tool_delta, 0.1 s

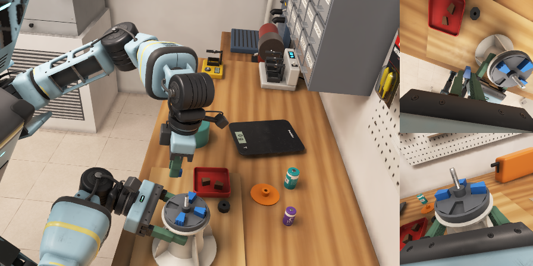R 3 628 490, 95 26 -19, -20 1 -98, 79. L -28 561 590, -15 99 -1, 9 1 -100, 16. Base. Camera 729, 3 61 79, 100 -5 0

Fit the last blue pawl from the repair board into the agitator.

R500500500500500500491 L489541474504494524484 B500500500
